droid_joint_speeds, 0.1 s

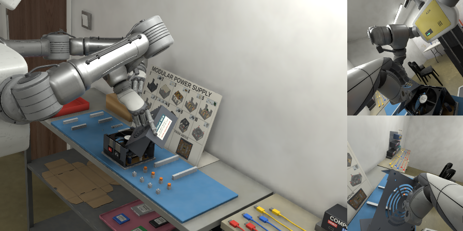R joints 109 27 -112 90 -86 93 3, 580 -93 183, 32 -6 -95, -15 -99 1, 30, tips 22 48 87, 10 141 117, 6 47 81, -11 43 72. L joints 75 33 -59 53 147 -98 -90, 628 50 212, -36 -41 -84, 53 64 -55, 25, tips 15 -30 134, 25 -70 135, 6 -71 135, -11 -72 131. Torso joints 783. Base. Camera -435 -1270 922, 64 65 -41, 74 -67 9

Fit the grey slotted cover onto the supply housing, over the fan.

[0.00, 0.00, 0.00, 0.00, 0.00, 0.00, 0.00, 0.85, 0.000, 0.000, 0.000, 0.010, -0.008, -0.002, 0.000, 0.000, 0.000, 0.000, 0.000, 0.000, -0.13, -0.03, 0.31, 0.06, -0.10, 0.24, 0.51, 0.77, 0.002, -0.035, -0.004, 0.000, 0.010, -0.003, 0.000, 0.009, -0.005, 0.000, 0.000, 0.000, 0.001, 0.000, 0.000, 0.00]
